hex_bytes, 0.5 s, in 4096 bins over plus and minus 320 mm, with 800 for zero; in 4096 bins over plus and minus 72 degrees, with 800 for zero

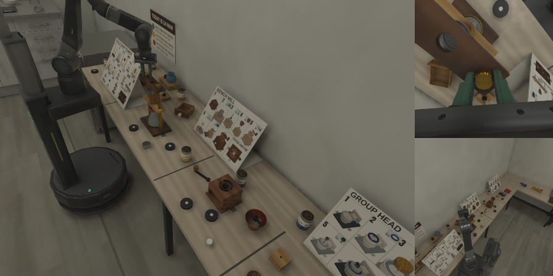R -293 672 1338, 0 100 0, -99 0 13, 28. Base. Camera 982, 4 64 77, 100 -7 0

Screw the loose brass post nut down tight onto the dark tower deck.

7FE7FF8007FF80390DFFF800800800
